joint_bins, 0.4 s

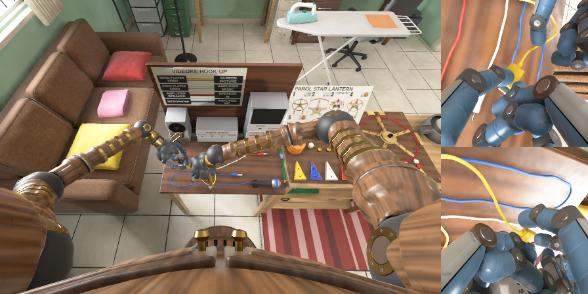R joints 23 61 -124 101 39 -46 38, 480 127 82, 12 39 -91, 41 82 40, 0, tips 0 21 147, 20 0 178, 0 -24 106, -20 0 179. L joints 64 51 -110 82 94 -70 82, 525 190 77, -28 -58 -76, -32 -69 64, 0, tips 0 -21 147, 11 -3 180, 0 24 106, -11 -4 180. Torso joints 582. Base. Head 0 60. Camera 104 3 1009, 49 0 -87, 0 -100 0

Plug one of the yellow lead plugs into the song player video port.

128 128 128 128 128 128 128 0 128 128 126 128 128 128 128 128 128 128 128 128 127 128 128 127 128 128 128 0 128 128 128 128 128 128 128 128 128 128 128 128 128 128 128 128 128 128
